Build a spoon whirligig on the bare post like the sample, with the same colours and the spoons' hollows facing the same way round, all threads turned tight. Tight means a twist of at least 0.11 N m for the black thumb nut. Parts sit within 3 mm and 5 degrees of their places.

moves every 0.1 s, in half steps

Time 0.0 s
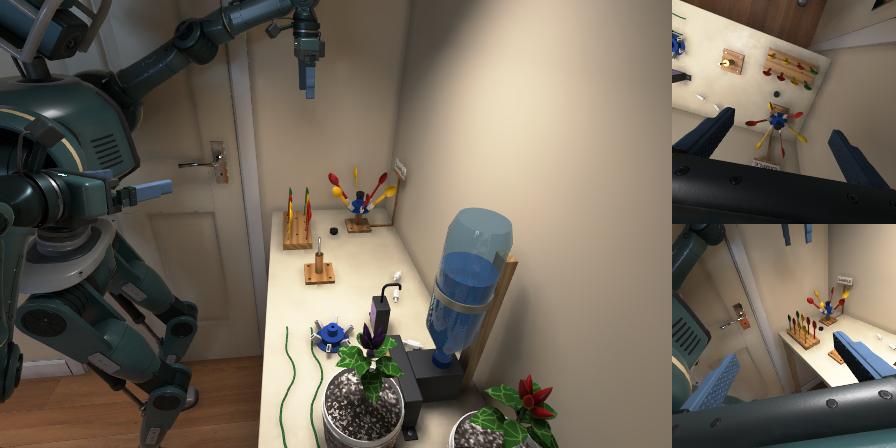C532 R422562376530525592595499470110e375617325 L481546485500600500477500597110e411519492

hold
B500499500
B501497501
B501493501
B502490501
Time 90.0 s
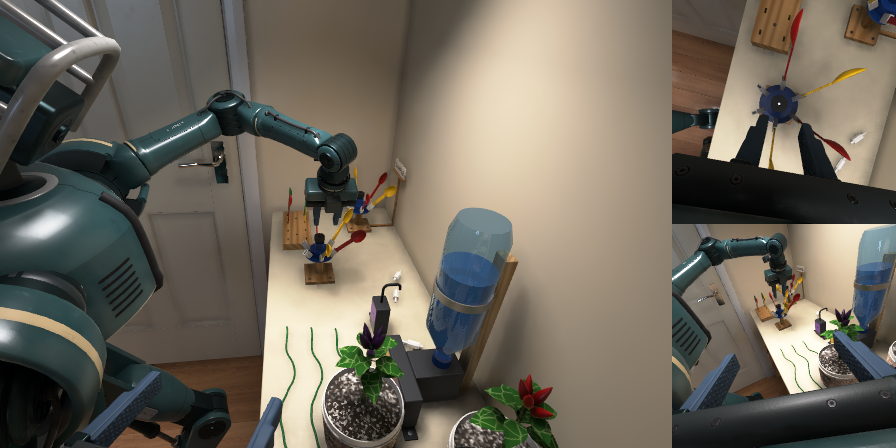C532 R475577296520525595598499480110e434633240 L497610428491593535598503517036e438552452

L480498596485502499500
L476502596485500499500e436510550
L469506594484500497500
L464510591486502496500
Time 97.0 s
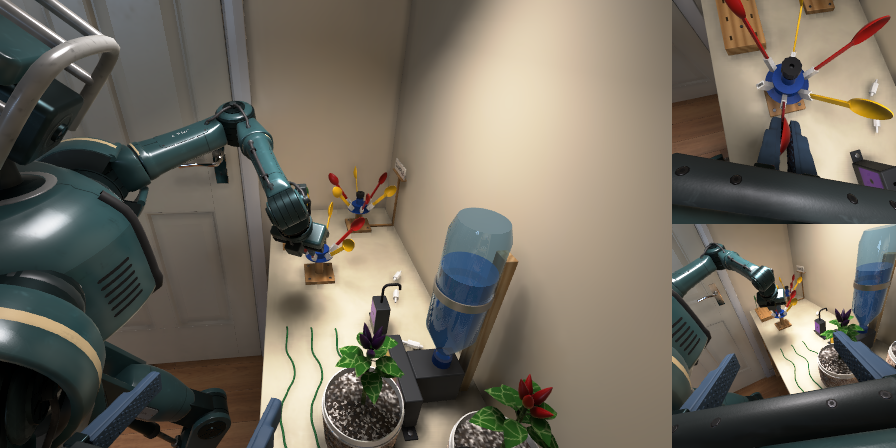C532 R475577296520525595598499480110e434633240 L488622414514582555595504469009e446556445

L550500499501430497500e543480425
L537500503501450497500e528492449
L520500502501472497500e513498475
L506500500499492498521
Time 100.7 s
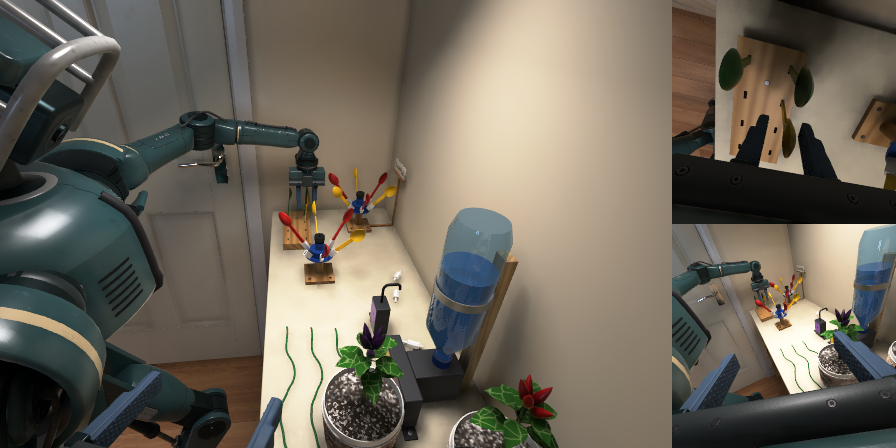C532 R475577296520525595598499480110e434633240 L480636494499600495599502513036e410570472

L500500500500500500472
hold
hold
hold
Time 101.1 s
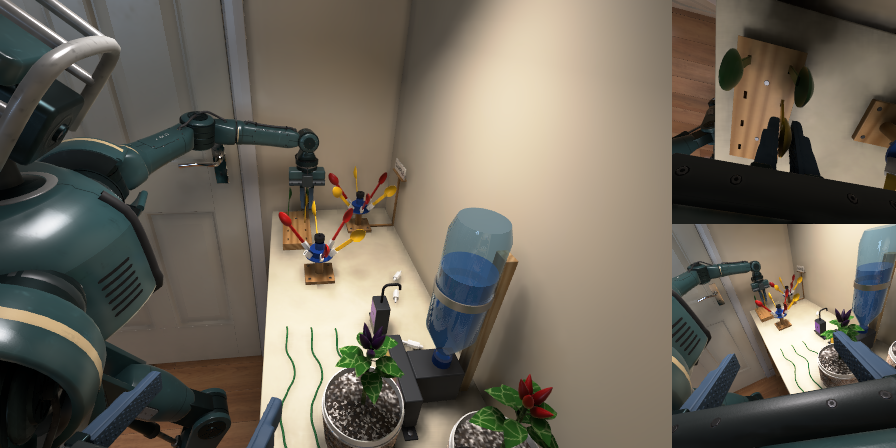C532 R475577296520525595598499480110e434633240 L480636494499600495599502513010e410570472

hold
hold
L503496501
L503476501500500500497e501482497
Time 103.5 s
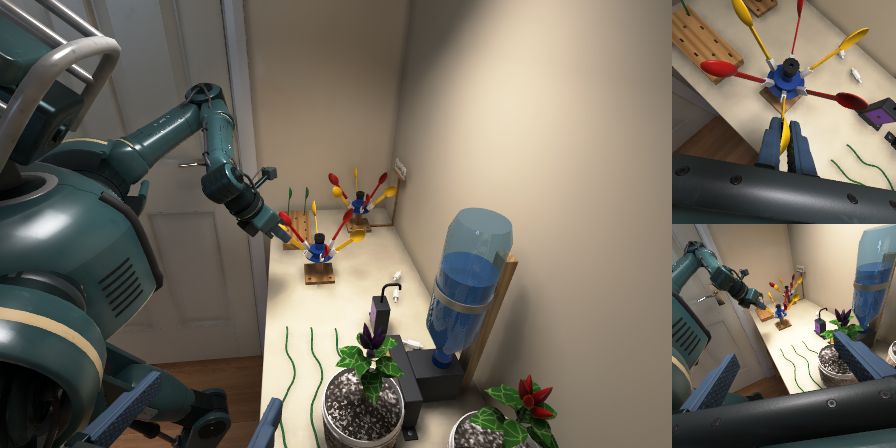C532 R475577296520525595598499480110e434633240 L474614416546580540565500424009e423550463

hold
L500500500
hold
hold
L501504502503500501500
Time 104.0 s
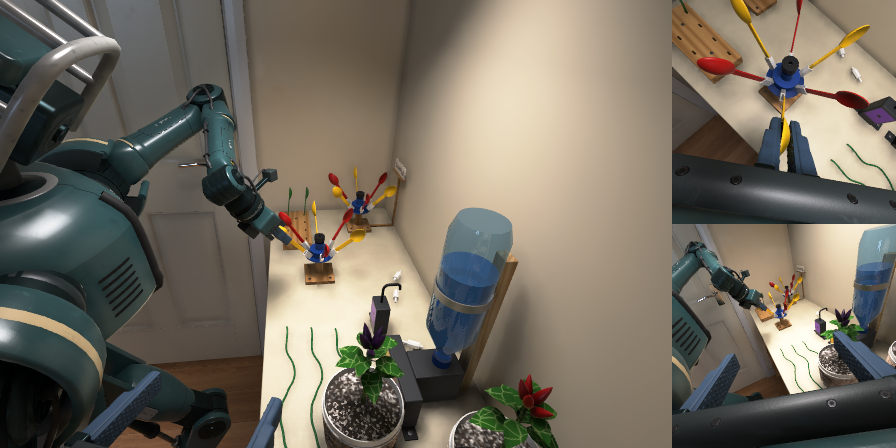C532 R475577296520525595598499480110e434633240 L474615416546580539565500424009e424551462

L502508506503498501500
L504512507
L507514508
L509516510
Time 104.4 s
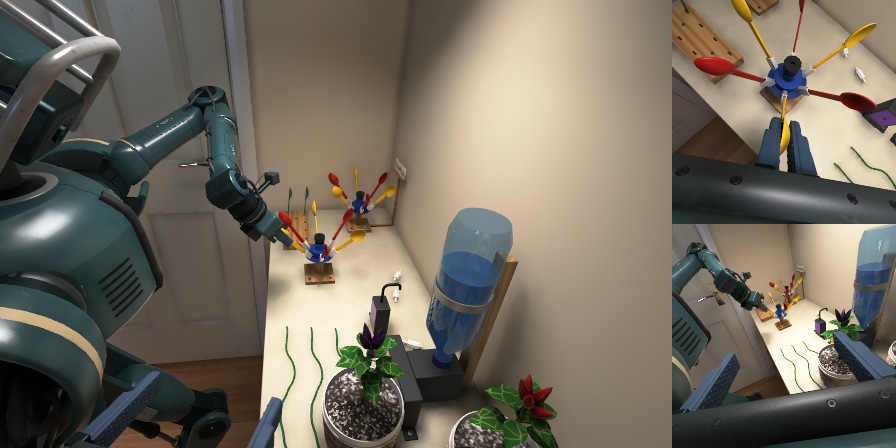C532 R475577296520525595598499480110e434633240 L475618417545580540566501425009e424552462

L512518511
L512520511
L512518511
L508510506
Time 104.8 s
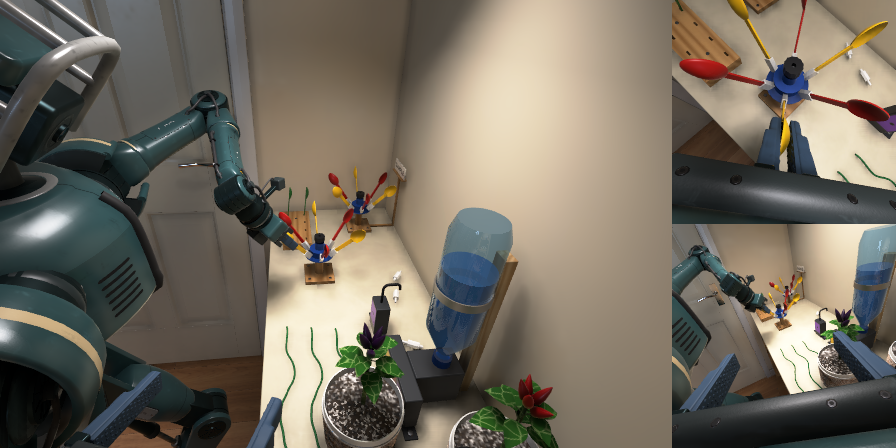C532 R475577296520525595598499480110e434633240 L478622420545580540566501425009e424555463

L503504501
hold
hold
L501502502501500502521
hold
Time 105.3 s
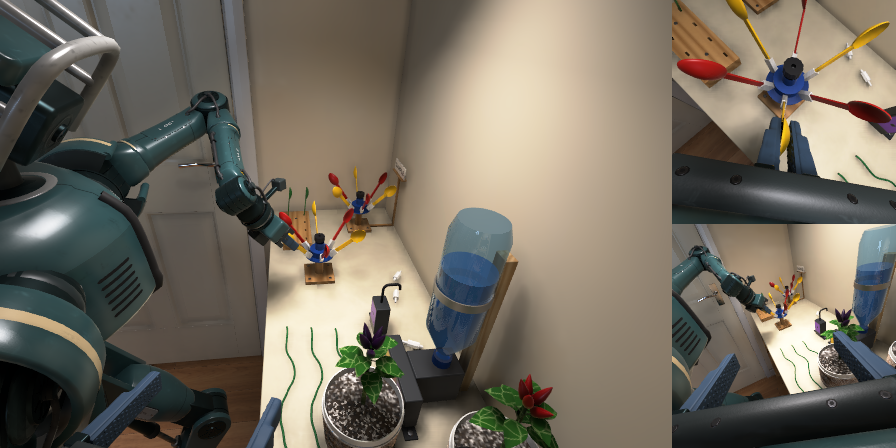C532 R475577296520525595598499480110e434633240 L478622420544580541566502425012e425555463

hold
hold
hold
hold
L496490493
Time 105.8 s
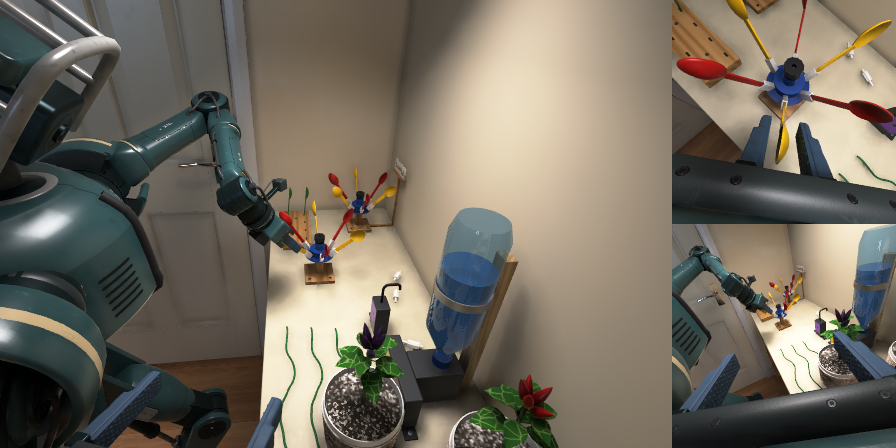C532 R475577296520525595598499480110e434633240 L478622420544580541566502425030e425555463

L485472486
L476452483
L468436485
L463428497
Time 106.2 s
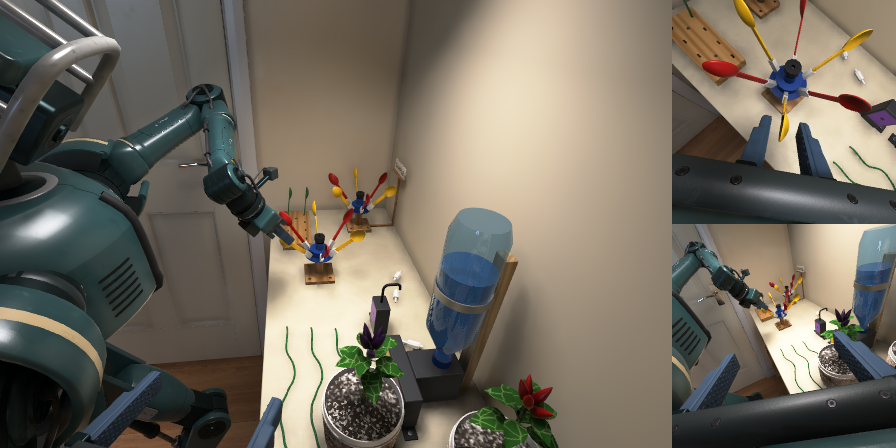C532 R475577296520525595598499480110e434633240 L474614417544580541566502425030e422550463

L465428515
L472440526e436476522
L480458523500500500500
L490474514
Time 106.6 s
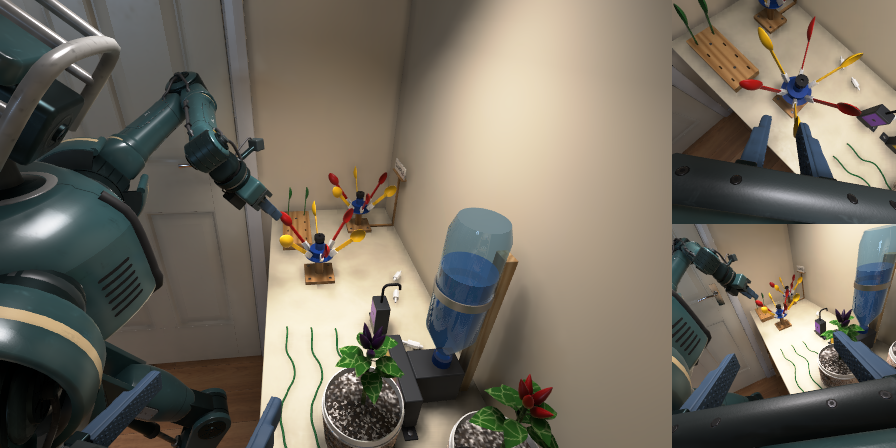C532 R475577296520525595598499480110e434633240 L467599421544580541566502425030e410545466

L495488506500500500500
hold
hold
hold
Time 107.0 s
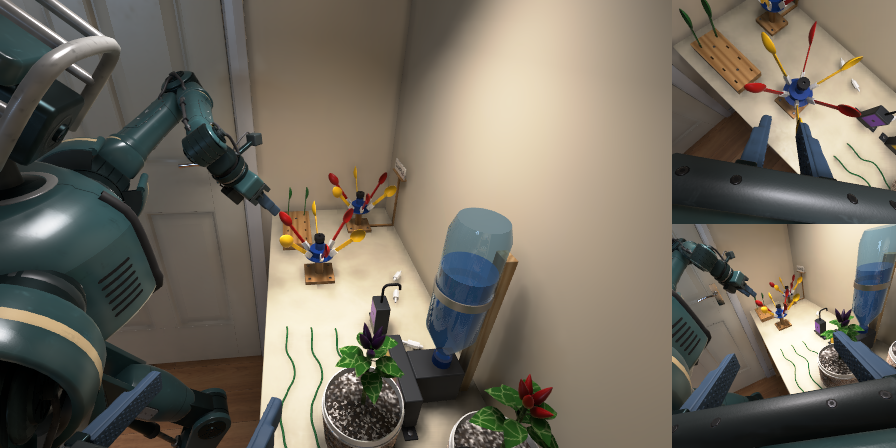C532 R475577296520525595598499480110e434633240 L466598422544580541566502425030e409545467

hold
hold
hold
hold
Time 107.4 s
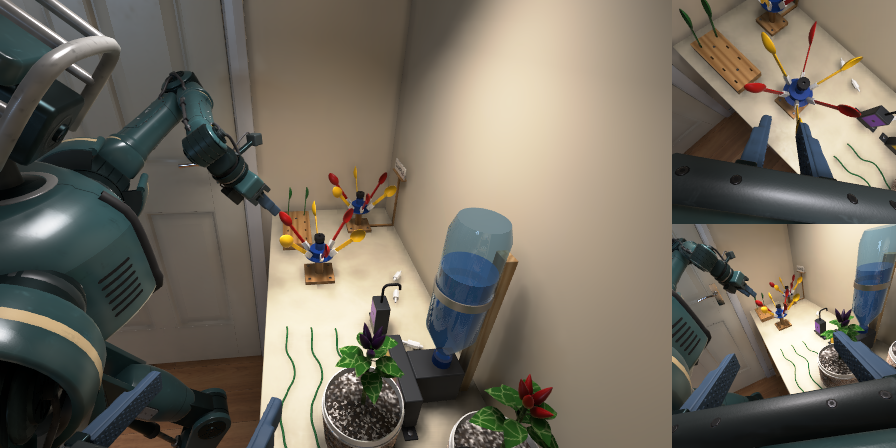C532 R475577296520525595598499480110e434633240 L466598422544580541566502425030e409545467

hold
hold
hold
hold
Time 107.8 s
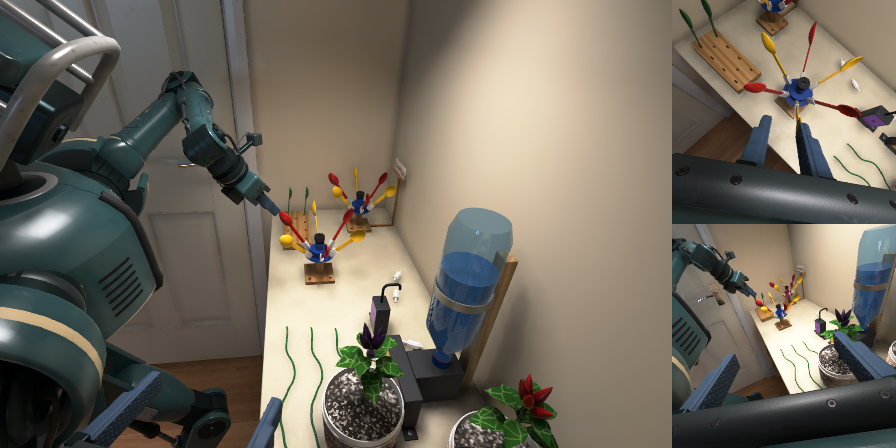C532 R475577296520525595598499480110e434633240 L466598422544580541566502425030e409545467

done
